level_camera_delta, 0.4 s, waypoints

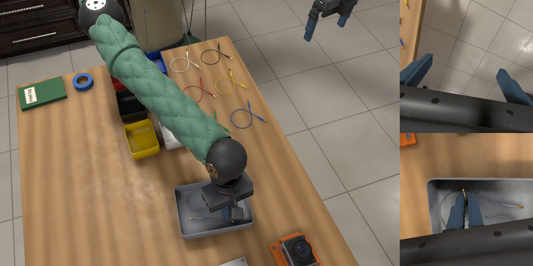R 70 808 280, 9 97 -22, -91 -1 -41, 8. L 348 626 747, 0 100 0, 88 0 48, 110. Camera 1634, 0 84 54, 100 0 0

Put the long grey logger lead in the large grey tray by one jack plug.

R500496500500500500528 L500500500
